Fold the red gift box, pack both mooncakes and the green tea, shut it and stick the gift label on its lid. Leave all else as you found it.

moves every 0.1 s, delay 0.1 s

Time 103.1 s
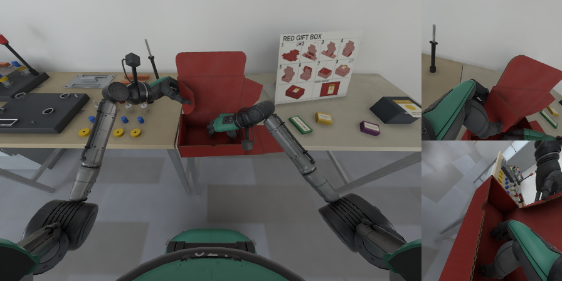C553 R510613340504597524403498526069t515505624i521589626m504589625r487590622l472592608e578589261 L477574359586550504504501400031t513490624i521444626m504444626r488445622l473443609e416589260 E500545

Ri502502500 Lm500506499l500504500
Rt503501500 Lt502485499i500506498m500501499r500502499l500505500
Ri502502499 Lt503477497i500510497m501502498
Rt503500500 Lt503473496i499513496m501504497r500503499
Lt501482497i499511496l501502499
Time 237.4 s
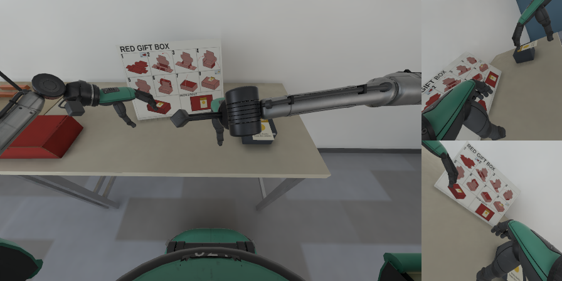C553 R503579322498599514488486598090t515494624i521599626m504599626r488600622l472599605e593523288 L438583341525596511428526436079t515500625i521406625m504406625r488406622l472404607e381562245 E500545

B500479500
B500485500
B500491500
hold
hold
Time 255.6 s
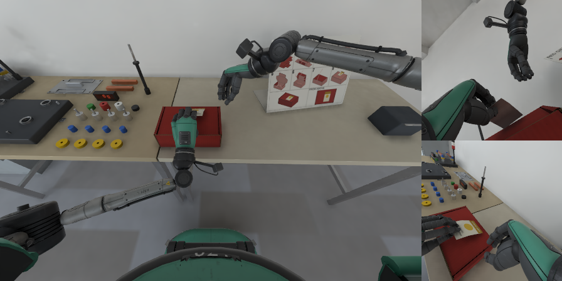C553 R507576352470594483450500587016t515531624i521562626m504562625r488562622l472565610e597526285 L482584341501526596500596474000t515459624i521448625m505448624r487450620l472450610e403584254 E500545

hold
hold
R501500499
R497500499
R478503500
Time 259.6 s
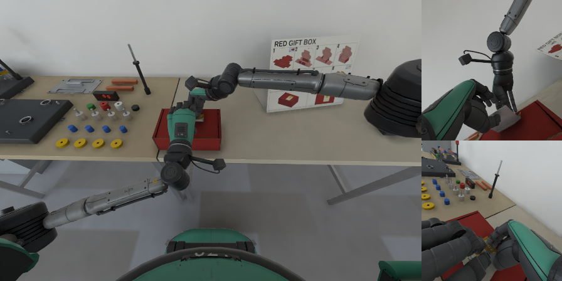C553 R481593351470594484451499587016t515531624i521562626m504562625r488562621l472565610e579531295 L482576336500554584499584446019t514471624i521436626m504436626r487436621l472434610e400581255 E500545

L493487500496501500500
Rr498510503 L481492508496502500500t501499500
L467497516496502500500t501500500
Rr498510504 L457501521496503500500t501502501
L453502523496504500500e461459484
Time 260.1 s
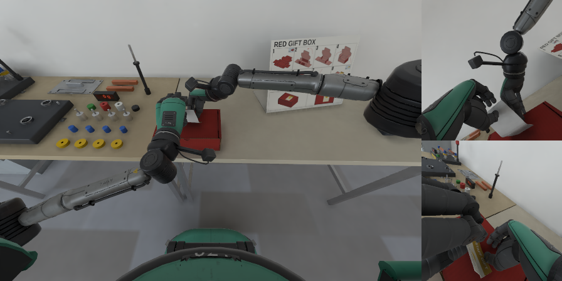C553 R481593351470594485451499587017t515531624i521562626m504562625r487563621l472565610e579531296 L472572339502561580498580439015t515467623i521436626m505436626r487436621l472434610e389572252 E500545

L451501524496504500500t500503501e464455484
Rr499511504 L451501525495503500500e471456484
L454502524493503501500t500502500
L457501522491503502500t500502500
L459503521487503502500t500502500
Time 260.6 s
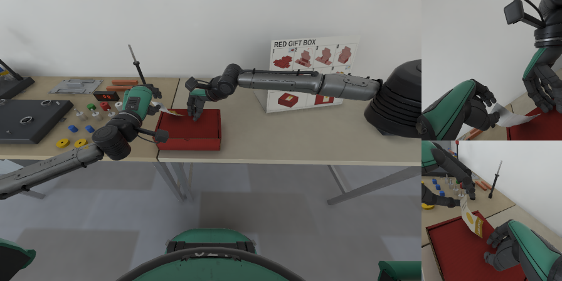C553 R481593351470594485451499587017t515531624i521562626m504562625r488563621l472565610e579531296 L447573350507568573493573432019t515470624i521436626m504436626r487436621l472434610e375551245 E500545

L461503521484503502500
L465503519482502502500
L471503516483502502500
L483502510489502501500
Rr498511503 L494502504
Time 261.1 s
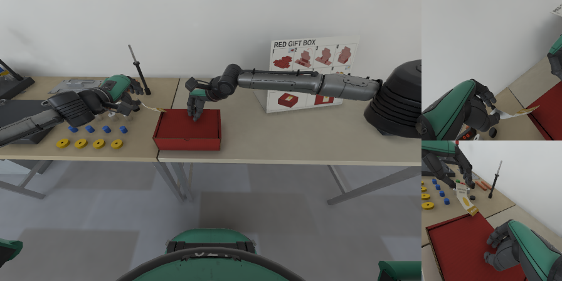C553 R481593351470594485451499587017t515531624i521562626m504562625r488563622l472565610e579531296 L429575358507586551487552415021t515472624i521436626m504436626r487436621l472434610e372541245 E500545

L499501501
hold
R501506500 L501498501
R504495500r498511504 L503484501
R507484500 L505471501t501500500
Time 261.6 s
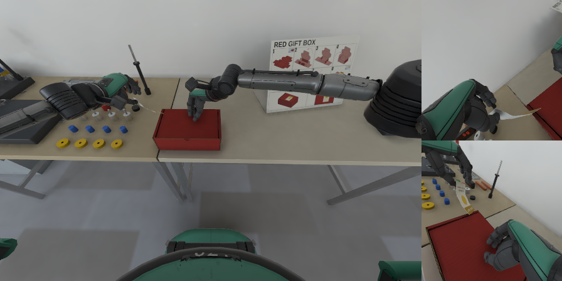C553 R481593351470594484451499587017t515531624i521562626m504562625r487564622l472565610e580531295 L429574358507587549487550414021t515472624i521436626m504436626r487436621l472434610e372541245 E500545

R509480500499498501500r499506502 L507476500501499500500
R511484500500497501500r501493498 L510490498501498500500
R512489500502496501500r502491497 L514499497502496501500t500499500
R512490501503494501500r501492497 L516501496502495502500
R513492502503491501500r501496498 L519502494504493502500
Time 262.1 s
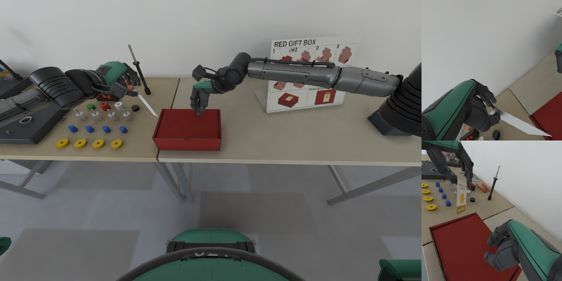C553 R487585351470594484447497585017t515531624i521562626m504562625r487566623l472565610e585529293 L434566357504586552490552415020t516471624i521436626m504436626r487436621l472434610e374543248 E500545

R515493502504489501500 L521502493505491503500
R515493502505487502500 L525503491506488504500
R516494502506486503500 L528503490507486504500e520528526
R517495503507485503500 L530504489508485504500
R517496503507484503500 L531504489509484505500t499500501
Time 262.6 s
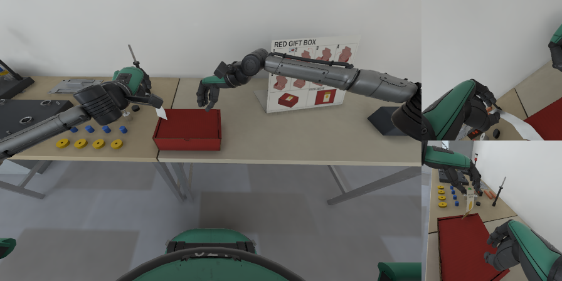C553 R494581352470594487431488571017t515531624i521562626m504562625r488563621l472565610e591534289 L446567353489579560503560420020t516471624i521436626m505436626r487436621l472434610e383556259 E500545

R517497503507483503500 L531505488508484505500
R516497503507482503500 L531505488508484505500t499500500
R516497503508483503500 L530506489509483505500
R515498503508483503500e500508499 L530507489509483506500
R515499504507483502500 L530506489508483506500e552523519
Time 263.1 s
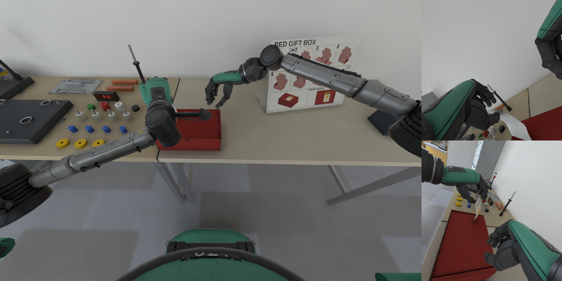C553 R503580354469595491414476545017t515531624i521562626m504562625r488563621l472565610e594540287 L460569348464567565519573435020t514471625i521436626m504436626r487436621l472434610e406572273 E500545

R515498504507483503500 L530506489508484505500t500501500e555526510
R515499503508483503500 L529508489508484505500e556526503
R515500503508483503500 L529508489509484505500e558526495
R515499503508483502500 L530507489509483505500e561527485
R514499503507485502500 L528507489508484505500e559522480
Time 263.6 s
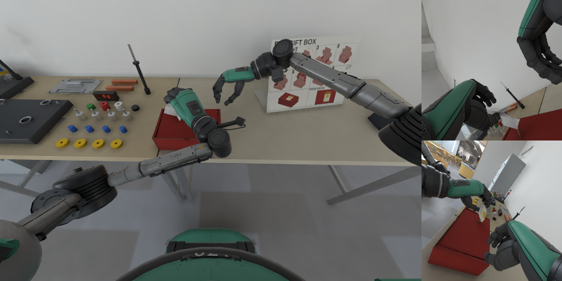C553 R511579356466594494406467513017t515531624i521562626m504562625r488563621l472565610e591543288 L475572342440553560529584454020t514472625i521436626m505436626r487436621l472434610e436585273 E500545

R509500502504490501500 L518504493505490503500t501500500e537512486
L507501497
R499500500500500500500 L500500500501500500500
hold
Lt500500499
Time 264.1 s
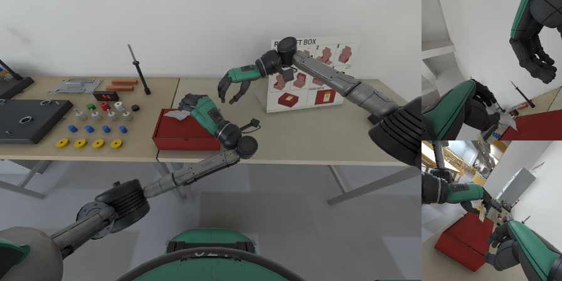C553 R514579357465594495406465501017t515531624i521562626m504562625r488563621l472565610e589544289 L481574339431547555531588463020t515472625i521436626m505436626r487436621l472434610e446588270 E500545

hold
hold
hold
hold
L495493503499506497500e491505493
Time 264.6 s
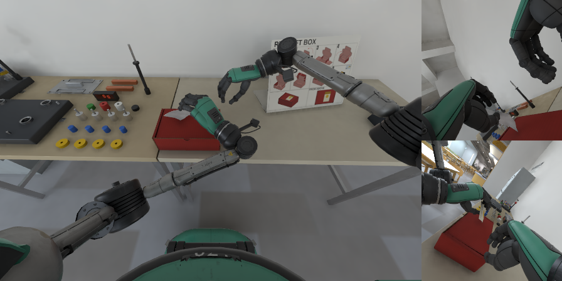C553 R514579357465594495406465501017t515531624i521562626m504562625r488563621l472565610e589544289 L481574339431547555531588463020t515472624i521436626m505436626r487436621l472434610e445588270 E500545

L490486506498512493500t500500501e484509487
L489483507497515491500t500499501
L490483508497516492500
L492485510497516493500
L494488512496515494500
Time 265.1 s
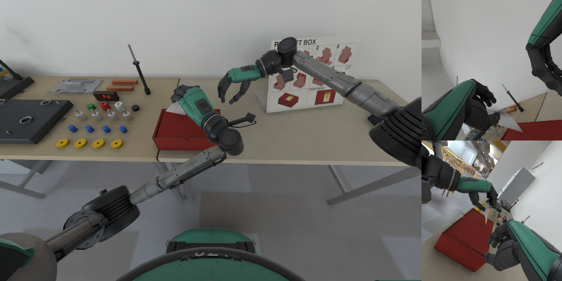C553 R514579357465594495406465501017t515531624i521562626m504562625r488563621l472565610e589544289 L478567343452557566531582452020t515471625i521436626m505436626r487436621l472434610e435590265 E500545

L496490513495514495500
L497492513495514495500
L499494514494515496500
L500496516493515496500
L502496518493515497500t500501500
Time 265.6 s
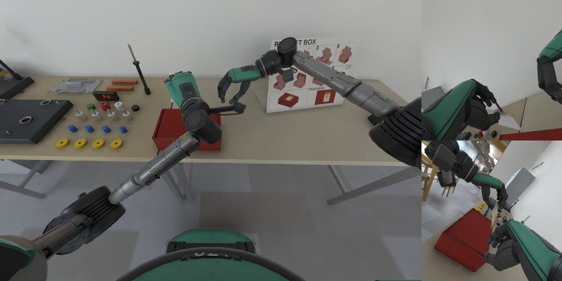C553 R514579357465594495406465501017t515531624i521562626m504562625r488563621l472565610e589544289 L477563351475568569523573436019t515471625i521436626m505436626r487436621l472434610e428589265 E500545

L504497519492515498500
L506497521491515498500e492490512
L506497520491513499500
L504498513495508500500
L502499504498504500500
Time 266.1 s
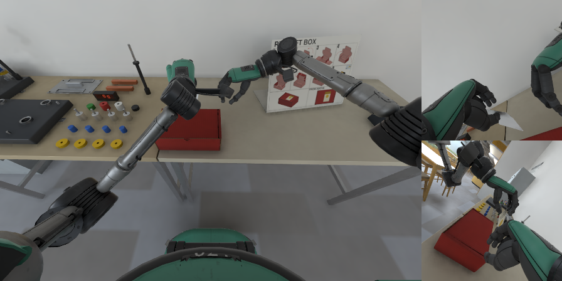C553 R514579357466594495406466501017t515531624i521562626m504562625r488563621l472565610e589544289 L480562360494579562508562422020t515472625i521436626m505436626r487436621l472434610e425585270 E500545

hold
hold
L500500500
hold
L501501499
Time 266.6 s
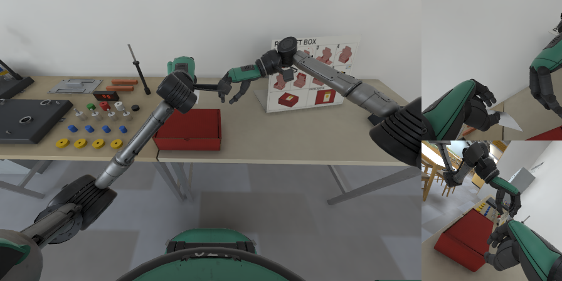C553 R514579357466594495406466501017t515531624i521562626m504562625r488563621l472565610e589544289 L481562361495579561506561421020t515472625i521436626m505436626r487436621l472434610e424585270 E500545

L504505492503501500500
L508510484505502500500t499500499
L507512481505502500500
L505512481505502500500
L501512483504502500500
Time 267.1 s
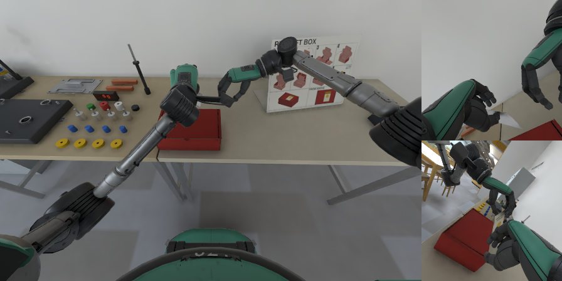C553 R514579357465594495406465501017t515531624i521562626m504562625r488563621l472565610e589544289 L483566355497575566504566425020t514472624i521436626m505436626r487436621l472434610e422589263 E500545

L499511484503501500500
L497511485503501500500
L497511485503501500500t501500501e486502484
L497513485503502501500
L498513486504502500500
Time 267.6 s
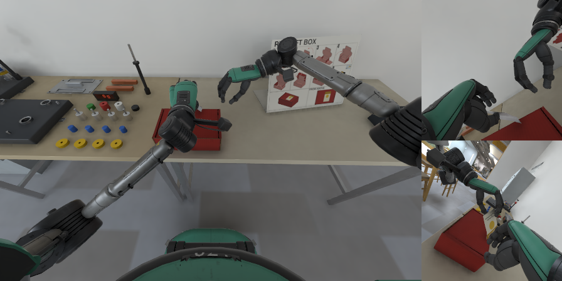C553 R514579357465594495406465501017t515531624i521562626m504562625r488563621l472565610e589544289 L482572347498571571503571429021t515472624i521436626m505436626r487436621l472434610e415591255 E500545

L498515487504502500500
L499515488503502500500t500499500
L498515489503502500500
L498516490503501500500
L498517491
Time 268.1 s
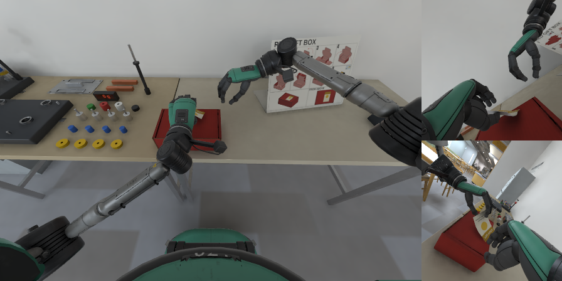C553 R514579357465594495406465501017t515531624i521562626m504562625r488563621l472565610e589544289 L482580341501566575500575434020t515471625i521436626m505436626r487436621l472434610e410591245 E500545

L499516492502500500500
L499510495e496499495
hold
hold
hold
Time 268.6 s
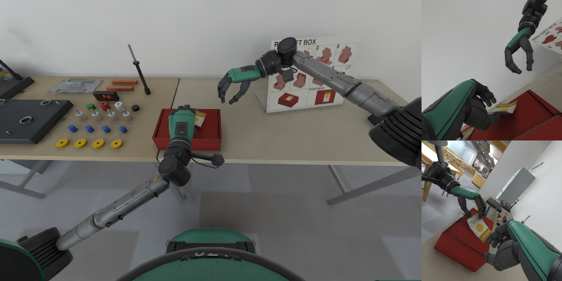C553 R514579357465594495406466501017t515531624i521562626m504562625r488563621l472565610e589544289 L481585338501564577500577436020t515471625i521436626m505436626r487436621l472434610e408591243 E500545

L503501498500496497500t500501500
L507503495501493495500
L509505494501491494500
L508505494501492494500
L505503496500495496500
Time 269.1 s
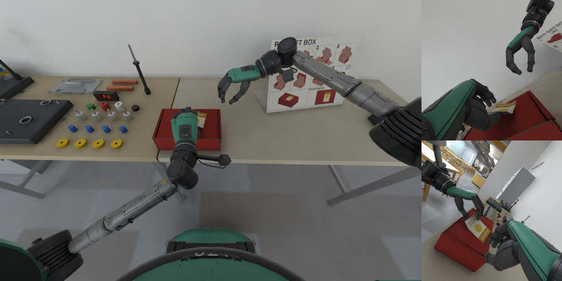C553 R514579357466594495406466501017t515531624i521562626m504562625r488563621l472565610e589544289 L484587337498563577512577437020t515472625i521436626m505436626r487436621l472434610e416596241 E500545

hold
hold
hold
hold
hold
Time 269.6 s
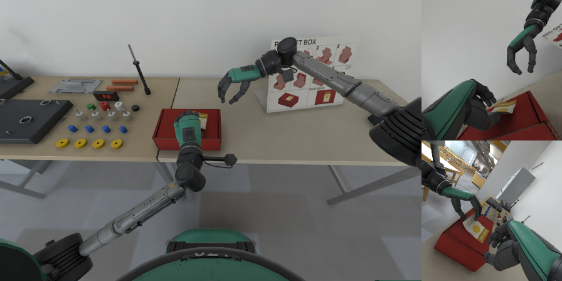C553 R514579357466594495406466501017t515531624i521562626m504562625r488563621l472565610e589544289 L485587336497563577515577438020t515472625i521436626m505436626r487436621l472434610e418596240 E500545

R490500497500498493500t500495500i500506500m500506500r500505500l500506500
R480501495499496486500t500492500i500508500m500508500r500508500l500508500
R473502494499496482500
R473504494499496482500
R474506493500496483500 Lt500500499
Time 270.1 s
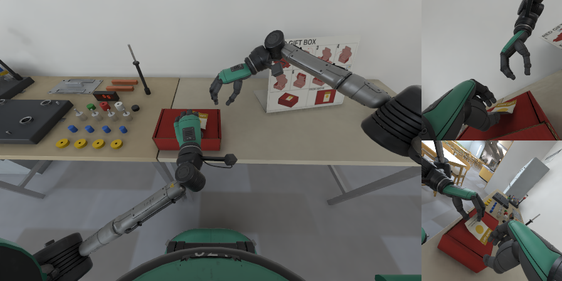C553 R507580355484598492401484497031t514524624i521570626m504570625r488571621l473572610e580538294 L485587336497563577515577438020t515472625i521436626m505436626r487436621l472434610e418596240 E500545

R475508494500497486500
R478509494500498491500
R480511494500499496500
R484514494e491502503
R487516494500500500500
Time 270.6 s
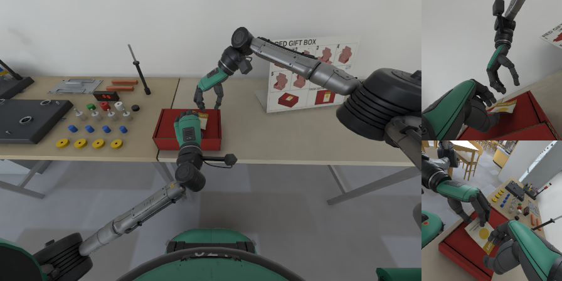C553 R495586352502600491400502492032t514523624i521570626m504570626r488571621l473573610e570536298 L485587336497563577515577438020t515472624i521436626m505436626r487436621l472434610e418596240 E500545

R492516496 Lt500500501
R496515498
R498513499 Lt500499501
R499511500
R500509500
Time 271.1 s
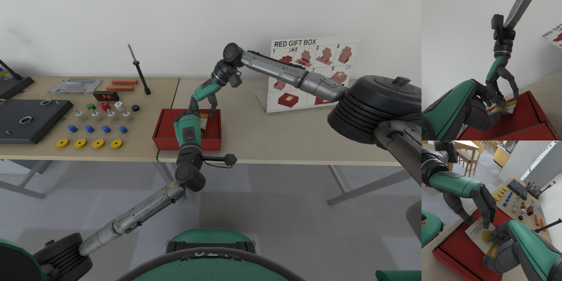C553 R492593350502600491400501492032t514523624i521570626m504570625r488571621l473573610e569540297 L485587336497563577515577438020t515471625i521436626m504436626r487436621l472434610e418596240 E500545

R500509500
R501508500
Lt500499499
Rm500503501 Lt500498499
R502507500i500503500
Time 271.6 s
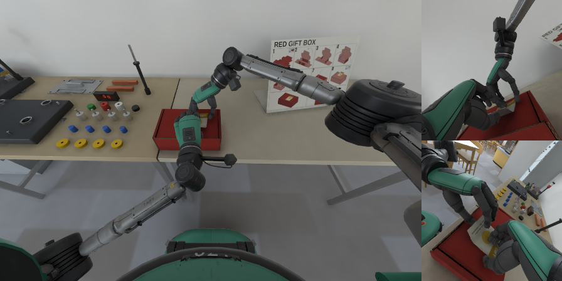C553 R492594351501600492400500492031t514523624i521569625m504569624r488571621l473573610e569540298 L484587336497563577515577438021t515472625i521436626m505436626r487436621l472434610e418596241 E500545

Rm499503502 L500499500499500499500t500500499i500498500m499497500r500498500l500498500
R502509500 L500499502492499500500t500504499i500495500m499494500r500495500l500495500
R502510500i499503501m499503503 L500500504485498500500t500505500r500495500
R502511500m500504503 L500500505481498501500t500505500
Rt501500500i500504501 L499501504480498501500t500503500e518501517
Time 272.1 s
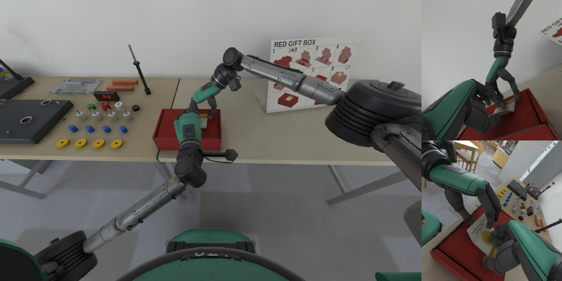C553 R492595351500600492400500492031t514523624i521569625m504569624r488571621l473573610e569541298 L484588337496573568517567428030t515476624i521432626m504431626r487431621l472429610e422597244 E500545

Ri500505501m500505503 L499501503480499501500
Rm500506504 L500501501480500500500
Ri500505502 L500502499479501500500
L500502498481501500500t500499500
Ri500505501m499507504 L500502500488500500500t500498500
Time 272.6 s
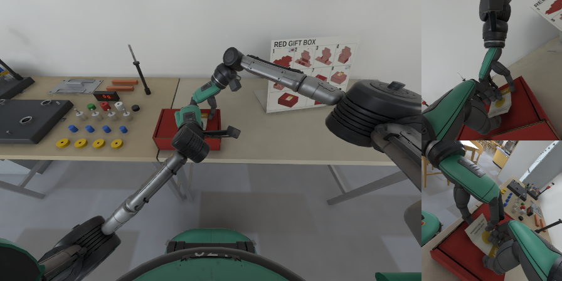C553 R492594351500600492400500492031t515523624i521569625m504569624r488571621l473573610e569541298 L484589336495593537516538409033t515478624i521431626m504430626r487430622l472429610e432597252 E500545

Ri500506501 L499501501495500500500t500497500
hold
Rm500507504 L499500502t500499500
Rm500508504
Ri500506501
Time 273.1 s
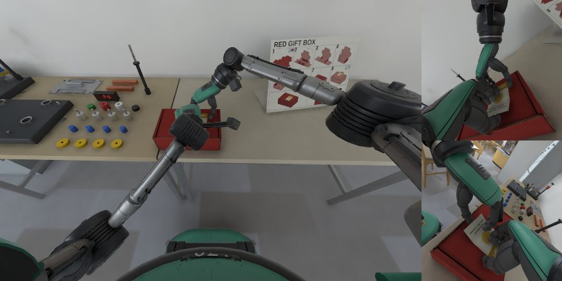C553 R492594351500600492400499492031t515523624i521570626m504569625r488571621l473573610e569541298 L484590335495595530516531406030t515476624i521431626m504430626r487430622l472429610e433597253 E500545

L499501503
Rm499509504 L499501504
L499501504
hold
Ri500506500m499510504
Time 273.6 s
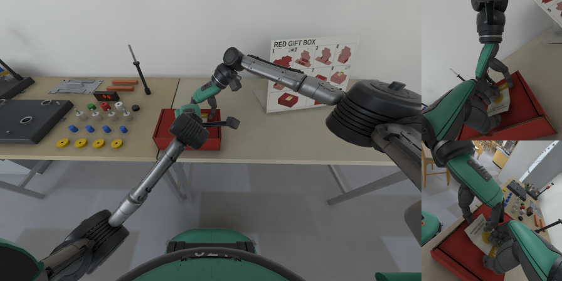C553 R492594351500600492400499492032t515523624i521570626m504569625r488571621l473573610e569541298 L484590336495595530516531406030t515476624i521431626m504430626r487430622l472429610e433597253 E500545

hold
Rm500510505 L499501501
R501510501 L499501497499501500500
Rm500511505 L499500492498503500500
Ri500500501 L498497488498505500500
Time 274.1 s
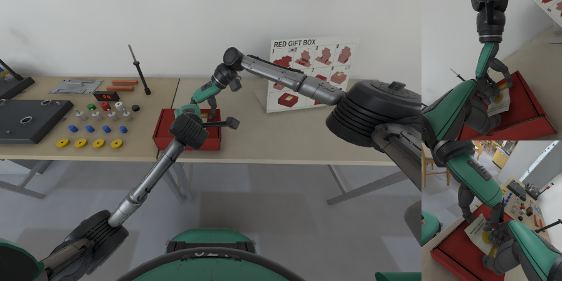C553 R492594351500600492400500492034t515523624i521575626m504569625r488571621l473573610e569541298 L484590335495595530515530406030t515476624i521431626m504430626r487430622l472429610e432597252 E500545

R502510500i500497500m499512505 L496493486499507500500
Ri500496500m499513505 L496494490500505500500
Ri500495499
hold
Rm499513504
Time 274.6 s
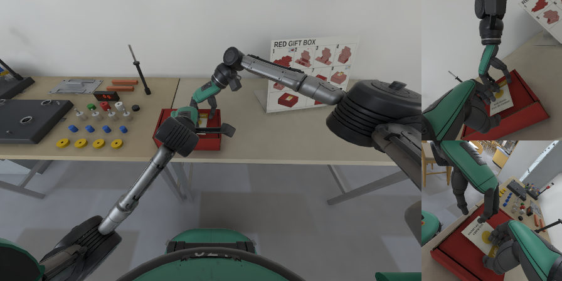C553 R492594351500600493400500492032t515523624i521570625m504569625r488571621l473573610e569541298 L483587329497595530508530405030t515476624i521431626m504430626r487430622l472429610e429597250 E500545

Rm499514504
hold
L500501501
hold
Rm499514504
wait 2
R501501501m499514505 L484490496t500505500i500495500m500495500r500495500l500495500
R500493501 L469480492t500511500i500489500m500490500r500489500l500490500e481496498
R494492502 L459479494t500514500i500486500m500486500r500487500l501488500
